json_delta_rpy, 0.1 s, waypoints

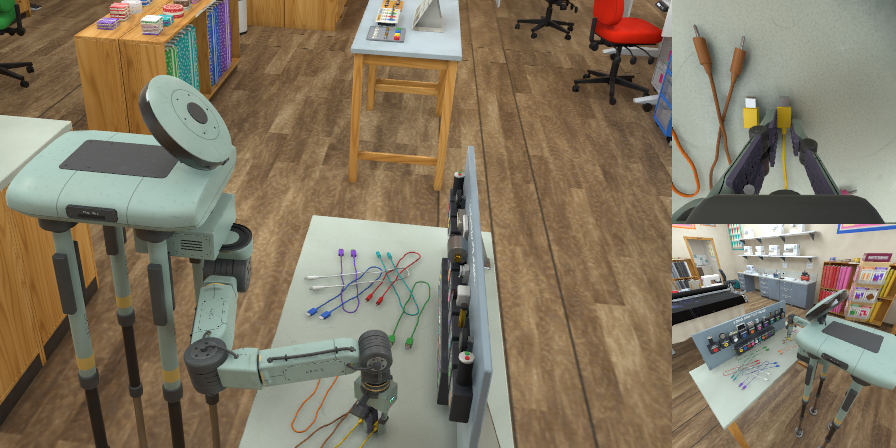R 651 -301 21, 6 12 -99, 89 -46 0, 16. Base. Camera 672 -1475 1259, -10 85 -52, 99 13 3

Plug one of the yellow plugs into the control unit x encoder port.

{"arm": {"position": {"x": 0.1, "y": 0.3, "z": -1.2}, "rotation": {"roll": 0.0, "pitch": -0.1, "yaw": 0.0}, "grip": 0.00}, "base": {"forward": 0.5, "left": 0.2, "turn_left": 0.0}}
